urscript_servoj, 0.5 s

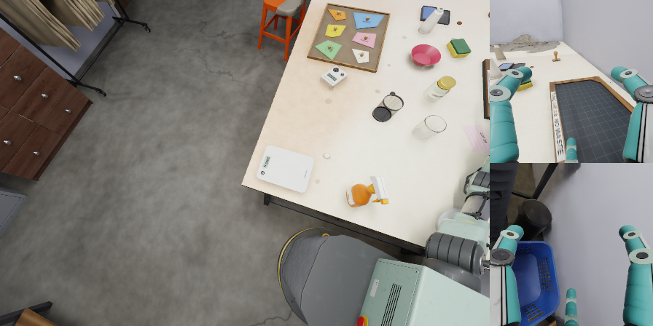R joints 24 129 -58 134 9 38 119, 306 -341 875, 53 67 -51, 85 -45 29, 142, tips 0 -82 147, 71 41 147, -71 41 147. L joints 49 56 74 41 -23 -18 116, 236 1046 880, 9 99 -7, 87 -4 50, 142, tips 0 70 146, 60 -35 147, -89 -51 135. Torso joints 158. Base. Camera -433 9 1625, -23 27 -94, 88 48 -8
servoj([0.4266, 2.2480, -1.0156, 2.3405, 0.1489, 0.6696, 2.0748]) # right
rq_move(0) # right
set_thumb([0.000, -0.082, 0.147]) # right
set_index([0.071, 0.041, 0.147]) # right
set_middle([-0.071, 0.041, 0.147]) # right
servoj([0.8534, 0.9711, 1.2990, 0.7089, -0.4077, -0.3063, 2.0257]) # left
rq_move(0) # left
set_thumb([0.000, 0.070, 0.146]) # left
set_index([0.060, -0.035, 0.147]) # left
set_middle([-0.089, -0.051, 0.135]) # left
set_torso([0.158])
set_base([0.000, 0.000, 0.0000])

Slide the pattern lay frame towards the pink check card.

servoj([0.4259, 2.2485, -1.0136, 2.3421, 0.1501, 0.6672, 2.0760]) # right
servoj([0.8049, 0.9595, 1.3234, 0.7032, -0.3973, -0.2580, 2.0227]) # left
set_thumb([0.000, 0.070, 0.147]) # left
set_index([0.061, -0.035, 0.147]) # left
